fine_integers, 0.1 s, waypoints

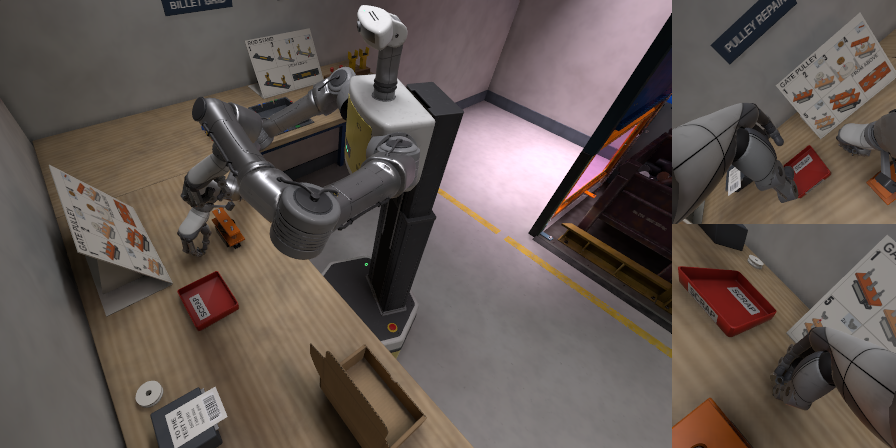R 657 52 28, -1 0 -100, 78 63 -1, 10, tips 16 37 134, 25 64 135, 7 62 134, -11 47 60. L 571 160 318, 0 0 -100, -96 -26 0, 22, tips 15 -24 122, 17 -77 124, 7 -47 80, -11 -43 72. Base. Camera 460 879 938, -22 -66 -72, -96 27 4
65697,5198,2750,-13514,-28273,33,1025,1627,3651,13375,2537,6428,13496,715,6164,13419,-1065,4696,6004,57082,15963,31770,24944,-19029,37,2191,1534,-2405,12206,1707,-7716,12351,674,-4715,7994,-1071,-4335,7168,0,0,0

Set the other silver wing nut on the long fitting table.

65661,5224,1770,-13511,-28323,-3,0,1684,4501,13106,2434,5829,13309,694,5887,13305,-1064,4703,6006,57088,16013,31760,24869,-19209,-9,2266,1550,-2406,12208,1701,-7732,12355,638,-4723,8004,-1070,-4337,7196,42,-21,-3
